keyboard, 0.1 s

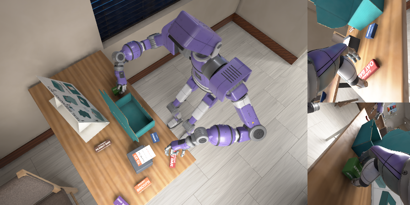R -216 1247 753, -38 89 -24, 53 0 -85, 45, tips 16 17 124, 24 77 125, 6 77 125, -10 40 63. L 148 1238 300, -12 89 -44, 99 6 -14, 69, tips 15 -5 125, 24 -88 126, 6 -89 125, -10 -40 66. Base. Camera 1291, 2 89 46, 100 -2 0

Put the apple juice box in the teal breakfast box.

R> d5 r20 s7 x15
